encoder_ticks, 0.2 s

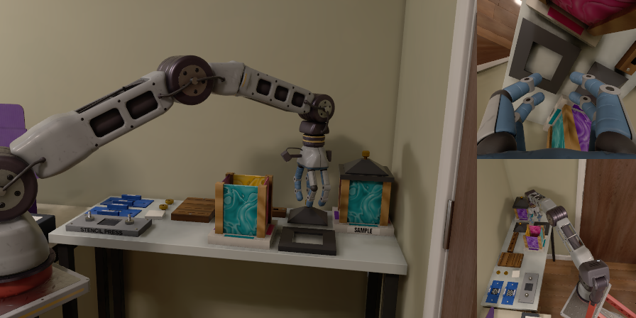R joints 27 58 50 0 73 -78, 950 -334 113, -1 0 -100, 62 79 0, 43, tips 18 -30 146, 18 29 147, -18 29 146, -18 -29 146. Torso joints 415. Base. Camera -138 -849 470, 80 56 -20, 57 -82 1
2350,2704,2612,2048,2880,1158,43,18,-30,146,18,29,147,-18,29,146,-18,-29,146,415,0,0,2048

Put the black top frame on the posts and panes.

2341,2743,2609,2047,2843,1355,43,18,-30,146,18,29,147,-18,29,146,-18,-28,146,415,0,0,2048
